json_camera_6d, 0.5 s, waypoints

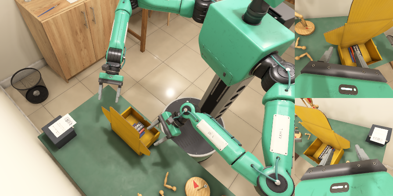R -190 4 974, -16 99 6, -99 -16 1, 74. L 27 173 918, -73 56 38, -39 -81 45, 71. Base. Camera 1034, 7 -53 -84
{"right": {"position": [-0.190, 0.004, 0.974], "rotation": [-0.017, 0.054, -0.998, -0.987, -0.158, 0.008], "gripper": 0.074}, "left": {"position": [0.027, 0.173, 0.918], "rotation": [-0.561, -0.178, -0.808, -0.387, -0.807, 0.446], "gripper": 0.071}, "base": [0.000, 0.000, 0.000]}

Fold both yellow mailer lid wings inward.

{"right": {"position": [-0.189, 0.004, 0.974], "rotation": [-0.017, 0.054, -0.998, -0.987, -0.159, 0.008], "gripper": 0.074}, "left": {"position": [0.051, 0.202, 0.869], "rotation": [-0.512, -0.347, -0.786, -0.216, -0.833, 0.509], "gripper": 0.074}, "base": [0.000, 0.000, 0.000]}
